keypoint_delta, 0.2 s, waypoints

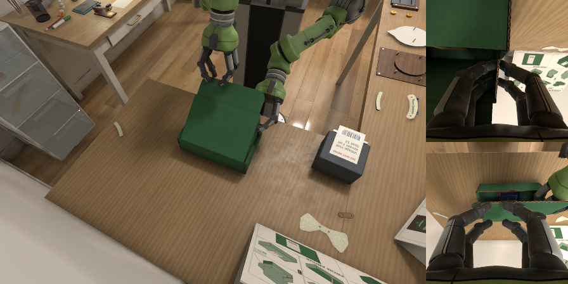R -14 458 504, -11 97 -21, 91 1 -42, 18, tips 18 -17 146, 18 17 146, -18 17 146, -18 -17 146. L 101 556 386, -38 43 -82, 91 2 -41, 0, tips 18 8 145, 18 -5 144, -18 -8 145, -18 5 145. Base. Camera 1463, -5 85 52, 100 6 0

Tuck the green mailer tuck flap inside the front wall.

R509517504499500501507499497t500500500i500500500m500500500r500500500 L500502499500501501500502501t499485492i501532478m501524486r501467476 B500500500
